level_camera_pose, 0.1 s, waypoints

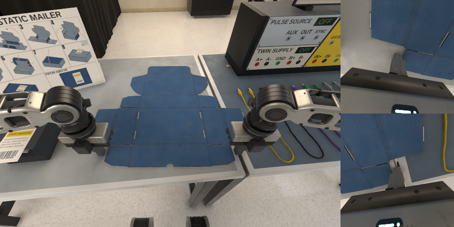R 213 422 207, 1 100 0, 100 -1 1, 0. L -215 422 203, 0 100 0, 100 0 1, 0. Base. Head -1 50. Camera 434, 0 76 65, 100 0 0
R553605302501600500600499501000 L446605301500600500600500501000 B500500500 E500500

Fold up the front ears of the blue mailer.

R551605302500600500600500501000 L449605301500600500600500501000 E496497
